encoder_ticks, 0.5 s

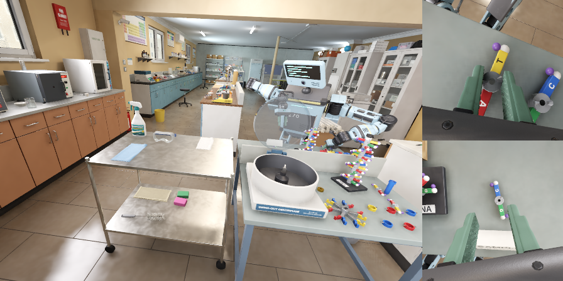R joints 152 35 -111 122 -86 59 48, 469 -78 216, 29 24 -93, 63 -78 -1, 36. L joints 102 78 -102 130 -69 73 -101, 230 263 29, -55 -40 -74, -59 80 1, 22. Torso joints 347. Base. Camera 1895 136 618, -79 -47 -40, -54 84 6
3773,2445,789,3437,1066,2724,2589,36,3208,2931,890,3531,1259,2879,902,22,347,0,0,2048

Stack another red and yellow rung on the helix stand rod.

3774,2445,790,3437,1067,2725,2588,36,3354,2899,970,3529,1409,3022,961,0,346,0,0,2048
